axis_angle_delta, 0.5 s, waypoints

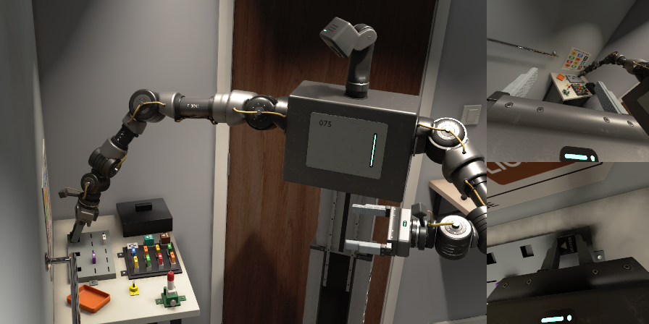R 227 -849 38, 22 -30 -93, -81 -58 0, 29. L 524 95 451, 6 -100 -7, -97 -8 23, 110. Base. Camera 1714 219 1108, -87 -28 -40, -33 94 5

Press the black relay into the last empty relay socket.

right position: 0.0 0.1 2.0; rotation: -0.01 0.01 -1.00 0.5; gripper: 0.0
left position: 0.0 0.0 0.0
